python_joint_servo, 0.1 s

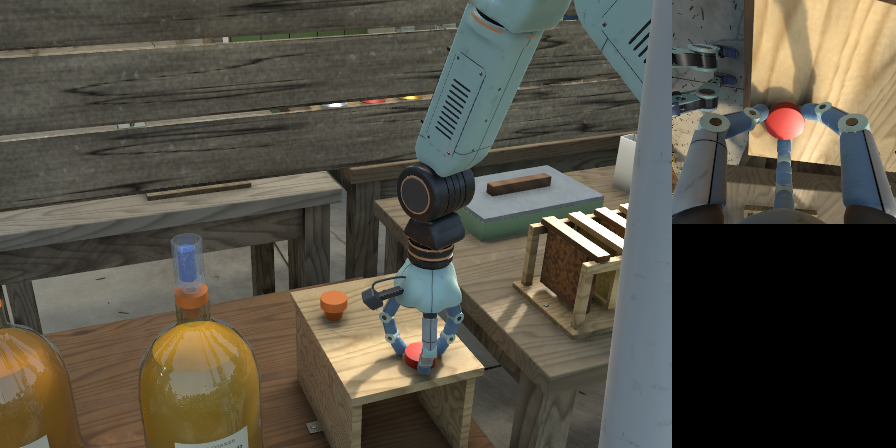R joints -19 40 115 -6 19 39, 402 147 807, 0 1 -100, 97 -26 0, 43, tips 0 -28 147, 27 16 147, -26 15 147. Torso joints 292. Base. Camera -343 486 1406, 86 -25 -44, -27 -96 1
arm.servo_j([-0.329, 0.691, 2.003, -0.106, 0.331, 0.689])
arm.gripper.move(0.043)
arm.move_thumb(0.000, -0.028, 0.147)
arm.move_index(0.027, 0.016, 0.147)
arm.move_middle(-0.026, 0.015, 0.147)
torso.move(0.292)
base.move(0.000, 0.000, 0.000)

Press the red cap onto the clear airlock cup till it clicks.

arm.servo_j([-0.339, 0.645, 2.010, -0.098, 0.371, 0.691])
arm.gripper.move(0.027)
arm.move_thumb(0.000, -0.015, 0.142)
arm.move_index(0.010, 0.005, 0.140)
arm.move_middle(-0.008, 0.005, 0.139)
